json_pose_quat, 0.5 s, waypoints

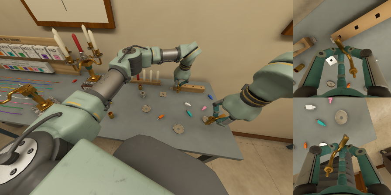R 414 -144 144, 13 4 -99, -67 -73 -12, 5, tips 0 -19 146, 5 3 145, -6 3 145. L 650 70 76, 21 7 -98, 30 -95 0, 6, tips 0 15 147, 7 -7 143, -5 -6 143. Base. Camera 100 34 498, 61 30 -73, 44 -90 0
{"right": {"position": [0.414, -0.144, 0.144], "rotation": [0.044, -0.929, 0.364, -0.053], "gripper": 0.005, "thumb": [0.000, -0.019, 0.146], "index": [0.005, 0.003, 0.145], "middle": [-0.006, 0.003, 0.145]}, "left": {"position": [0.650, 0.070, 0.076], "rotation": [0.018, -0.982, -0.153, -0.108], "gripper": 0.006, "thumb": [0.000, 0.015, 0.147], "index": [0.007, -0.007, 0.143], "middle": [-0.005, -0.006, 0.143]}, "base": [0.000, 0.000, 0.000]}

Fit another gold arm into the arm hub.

{"right": {"position": [0.413, -0.176, 0.188], "rotation": [0.032, -0.827, 0.560, -0.043], "gripper": 0.011, "thumb": [0.000, 0.000, 0.136], "index": [-0.018, -0.011, 0.126], "middle": [0.017, -0.010, 0.126]}, "left": {"position": [0.561, 0.058, 0.171], "rotation": [0.009, -0.941, -0.327, -0.091], "gripper": 0.005, "thumb": [0.000, -0.005, 0.135], "index": [-0.011, 0.006, 0.129], "middle": [0.011, 0.007, 0.129]}}
